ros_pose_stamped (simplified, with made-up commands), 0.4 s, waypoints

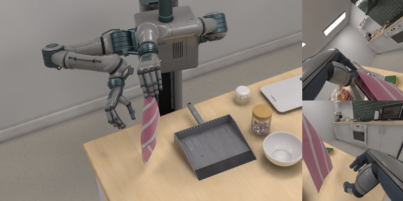R 509 -252 130, 56 43 -71, 61 -79 0, 40, tips 15 20 122, 21 75 123, 4 75 123, -12 76 119, -28 77 107. L 630 -181 359, 61 3 -80, -77 28 -57, 0, tips 17 -46 122, 22 -59 122, 3 -47 123, -12 -48 120, -28 -50 106. Camera 1851 -353 1466, -73 11 -68, 19 98 -5
right_pose: {position: {x: 0.5089, y: -0.2521, z: 0.1304}, orientation: {x: -0.874, y: -0.300, z: -0.360, w: 0.124}}
right_gripper: {position: 0.0404}
right_thumb: {thumb_x: 0.0152, thumb_y: 0.0196, thumb_z: 0.1219}
right_index: {index_x: 0.0212, index_y: 0.0750, index_z: 0.1228}
right_middle: {middle_x: 0.0041, middle_y: 0.0751, middle_z: 0.1229}
right_ring: {ring_x: -0.0124, ring_y: 0.0756, ring_z: 0.1194}
right_little: {little_x: -0.0278, little_y: 0.0772, little_z: 0.1073}
left_pose: {position: {x: 0.6302, y: -0.1806, z: 0.3591}, orientation: {x: -0.572, y: 0.756, z: -0.178, w: 0.265}}
left_gripper: {position: 0.0000}
left_thumb: {thumb_x: 0.0173, thumb_y: -0.0460, thumb_z: 0.1215}
left_index: {index_x: 0.0219, index_y: -0.0593, index_z: 0.1222}
left_middle: {middle_x: 0.0025, middle_y: -0.0469, middle_z: 0.1230}
left_ring: {ring_x: -0.0122, ring_y: -0.0483, ring_z: 0.1196}
left_little: {little_x: -0.0277, little_y: -0.0503, little_z: 0.1062}

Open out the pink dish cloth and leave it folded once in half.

right_pose: {position: {x: 0.5082, y: -0.2435, z: 0.1305}, orientation: {x: -0.883, y: -0.273, z: -0.364, w: 0.113}}
right_gripper: {position: 0.0403}
right_thumb: {thumb_x: 0.0152, thumb_y: 0.0199, thumb_z: 0.1218}
right_middle: {middle_x: 0.0041, middle_y: 0.0748, middle_z: 0.1231}
right_ring: {ring_x: -0.0124, ring_y: 0.0759, ring_z: 0.1193}
right_little: {little_x: -0.0278, little_y: 0.0772, little_z: 0.1074}
left_pose: {position: {x: 0.6302, y: -0.1806, z: 0.3592}, orientation: {x: -0.572, y: 0.756, z: -0.178, w: 0.266}}
left_thumb: {thumb_x: 0.0186, thumb_y: -0.0669, thumb_z: 0.1102}
left_index: {index_x: 0.0208, index_y: -0.0486, index_z: 0.1197}
left_middle: {middle_x: 0.0044, middle_y: -0.0404, middle_z: 0.1196}
left_ring: {ring_x: -0.0122, ring_y: -0.0480, ring_z: 0.1196}
left_little: {little_x: -0.0277, little_y: -0.0506, little_z: 0.1062}
